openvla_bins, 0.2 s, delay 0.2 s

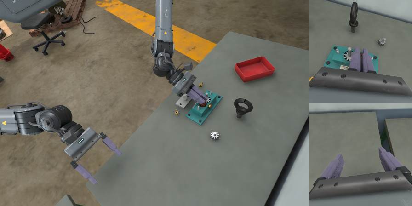R -150 195 530, 70 71 9, -60 64 -48, 94. L 194 -15 695, 77 64 2, -59 72 -38, 8. Base. Camera 1456, -20 -58 -79

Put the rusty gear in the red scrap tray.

128 128 128 128 128 128 255 131 106 108 126 125 124 0 128 128 128
